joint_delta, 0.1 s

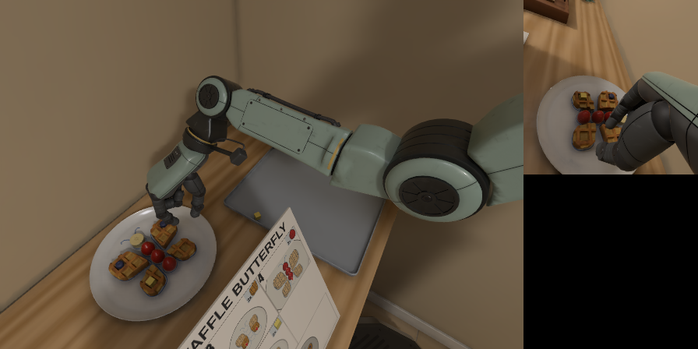R joints -24 29 63 36 -78 -61, 568 364 115, -11 2 -99, 10 100 1, 12, tips 19 34 149, 21 78 150, 8 52 89, -13 48 79. Torso joints 839. Base. Camera 217 390 593, 57 -36 -74, -52 -85 2

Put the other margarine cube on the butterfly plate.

R551459562497500601501t500500500i500500500m500500500r500500500 B500500500
